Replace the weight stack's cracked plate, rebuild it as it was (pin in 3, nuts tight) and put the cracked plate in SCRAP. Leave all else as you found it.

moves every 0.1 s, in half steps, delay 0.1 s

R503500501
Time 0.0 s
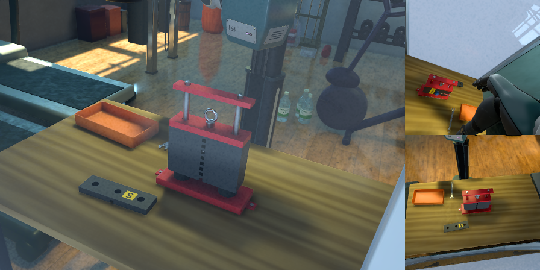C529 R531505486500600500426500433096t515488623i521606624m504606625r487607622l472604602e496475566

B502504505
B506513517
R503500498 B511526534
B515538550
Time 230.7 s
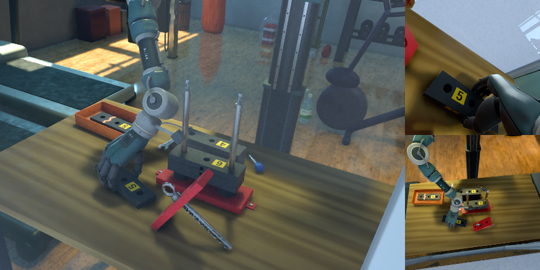C529 R460647439491599512425501433048t515515624i521577625m504581625r487582621l473575609e464540507

R498448497498498501500
R498430497498496501500
R499400498499494498500e465442520
R499384498499492498500e463432523
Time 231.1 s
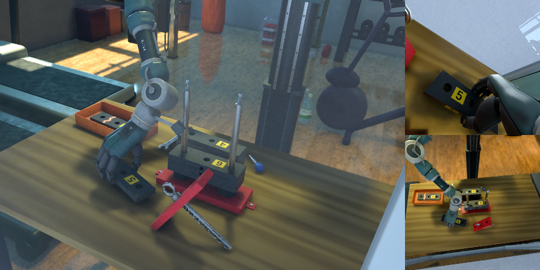C529 R459639438490599511426500432049t517515624i521577625m504580625r487581621l473575609e460535509

R501378494499490498500e467434526
R507382496499490498500e473438524
R513378494499490498500e477438524
R520378494499490498500t499532492r501496500e482440521
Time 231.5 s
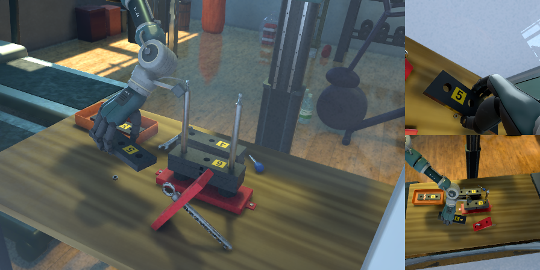C529 R459616437490599510431500428049t517515624i521577625m504580625r487581621l473575609e453521515

R529382494499490498500e488446515
R539386494499492498500e492448510
R551392494499492498500e496458505
R561398495499490498500e500462496
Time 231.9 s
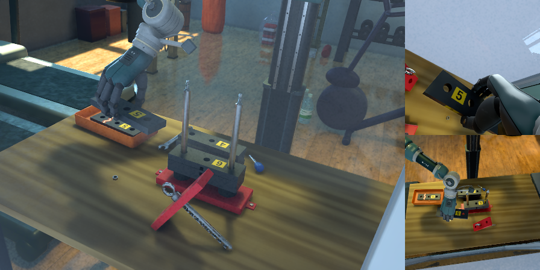C529 R464593436491599509436501423049t516515624i521577625m504580625r488581621l473575609e450509520

R573408496499490498500
R586420498499490498500e508462479
R598438502500490500500e514470465
R606454507500492500500e519478455
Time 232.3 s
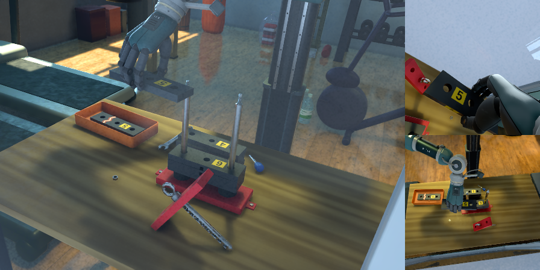C529 R478574435491599507441500419049t516515624i521577625m504580625r488581621l473575609e450502517

R609472512501492497500
R607486516501492497500
R593504520499492498500t498532492i500483497
R572510516499492498500
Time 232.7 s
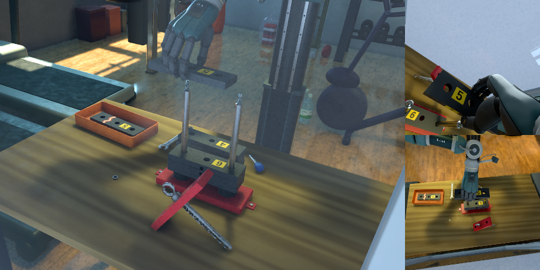C529 R501569437492599507446501416049t516515624i521577625m504580625r488582622l473575609e455499507

R543514513e514506477
R523514507
R509506504
R504498502
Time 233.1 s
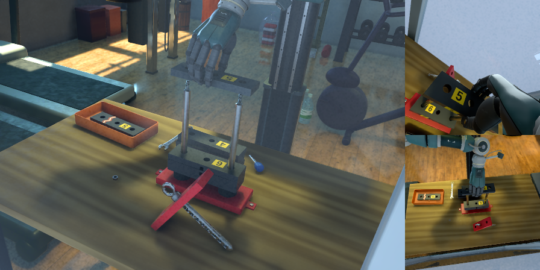C529 R511573439492600506449501414049t515515624i521577625m504580625r488582622l473575609e459502501

hold
hold
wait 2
R504494500t501532492
R503496501
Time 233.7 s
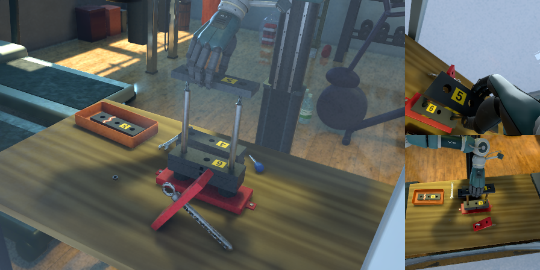C529 R511574439492600506449501414049t515515624i521577625m504581625r488582622l473575609e459502501

hold
R504492502
hold
hold
R504500502497498499500
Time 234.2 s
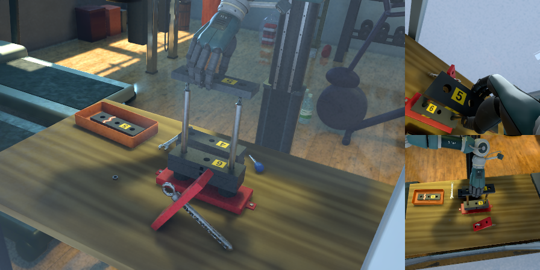C529 R511574439492600506449501414049t515515624i521577625m504580625r488582622l473575609e459503500

R502510503
R500518504
R501518502
R503518501
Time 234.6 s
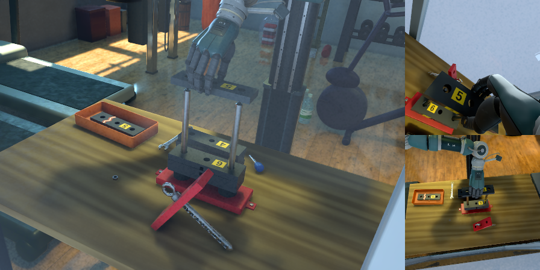C529 R511578440492600505450500413049t515515624i521577625m504580625r488582622l473575609e458505501

R506520501
R504526502
R504534502e504514495
R503548501
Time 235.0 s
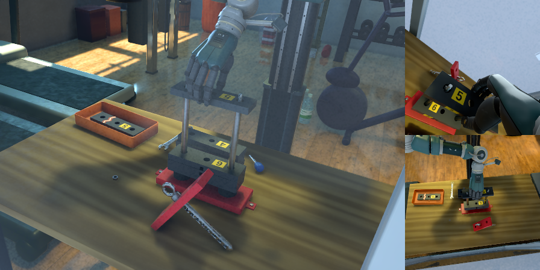C529 R511585440493600505450501413049t515515624i521577625m504581625r488582622l473575609e459509500

R504558500
R504566502
R502566503e511538495
R503566501e513538494
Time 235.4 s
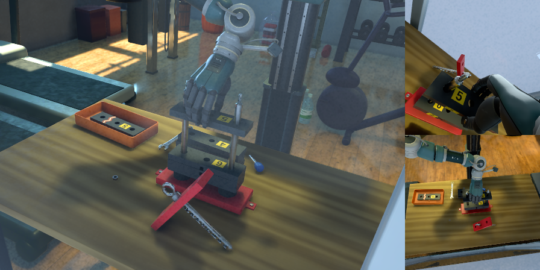C529 R511600440492600505450501413049t515515624i521577625m504581625r488582622l473575609e461516499

R504564500e516542495
R504566502e513542499
R503562501e516536495
R504550502e514530496
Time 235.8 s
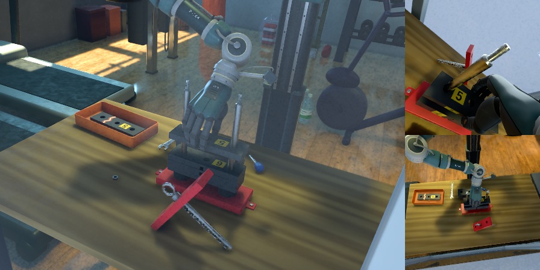C529 R511615440492600505450501413049t515515624i521577625m504581625r488582622l473575609e464526498

R503534501e511522498
R503522501t502532492r499496500e508514497
R503514501e506510499
Re502502499
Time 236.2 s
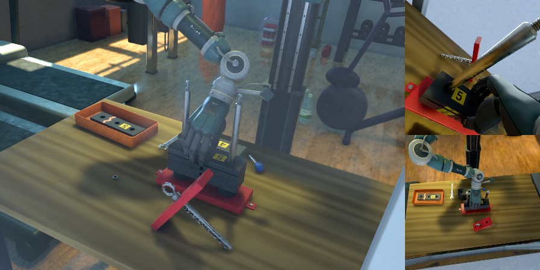C529 R511624440492600505450500413049t516515624i521577625m504580625r488582622l473575609e467531497

hold
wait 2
R502502503t500517497i500491499m500494499r500498500
Rt499500500i500500501m500499500r500500501
R502500503t500499500i500501500m500501500r500501500l500501500
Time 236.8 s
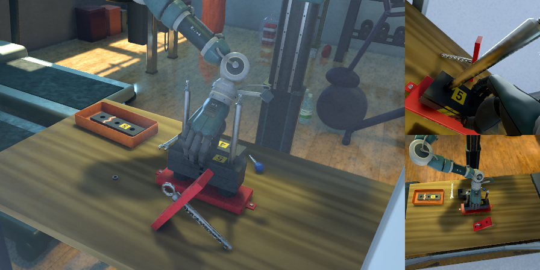C529 R511625440492600504450500413049t516515624i521577625m504580625r487582622l473575609e467532497

Rt500499500i500501500m500502500r500502500l500502500
Rt500499500i500502499m500502500r500502499l500503500
Rt500498500i500502500m500503500r500503500l500504500
Rt500491500i500508500m500507500r500508500l500512500
Rt500493500r500506500l501510500
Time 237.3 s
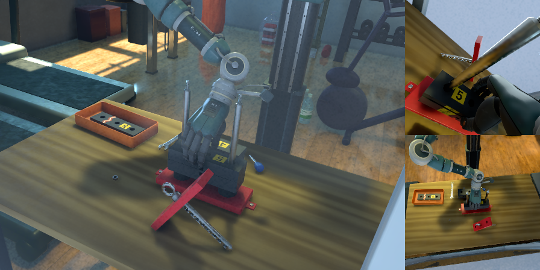C529 R511625440493600505450500413055t516512625i521580625m504584626r487585622l473578609e467532497

Rt499496500m500503500r500503500l501506500
Rm500499500r500498500l500501500
R503490501l499502500
R503476501
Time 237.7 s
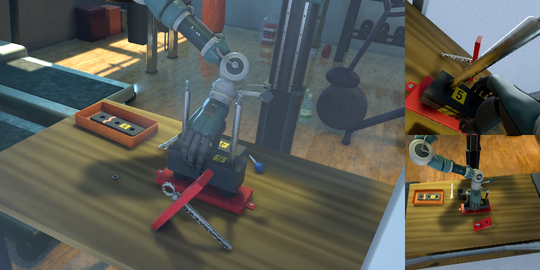C529 R511625440493600505450500413067t515506625i521587626m504589626r487590622l473588609e467532497

R503454501
R503432501e484456501
R504410500e481446503
R504396500e478440507
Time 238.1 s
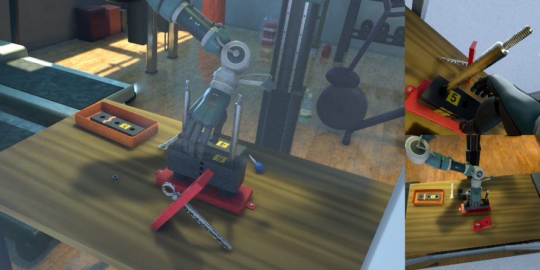C529 R511616440493600505450500413067t515506625i521587626m504588626r487588622l472590609e464527498

R503392501e479436508
R503394501e482436509
R503410501e488446507
R503432501
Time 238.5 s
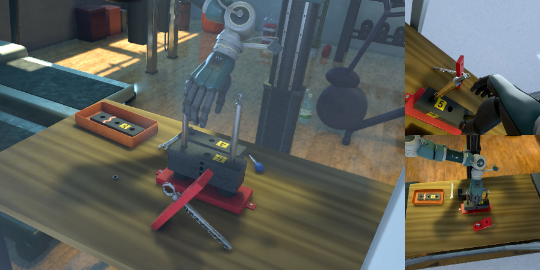C529 R511594440493600504450500413067t515506625i521587626m504588626r487588622l472590609e460514499

R508454505
R519472512
R532492525
R546510540
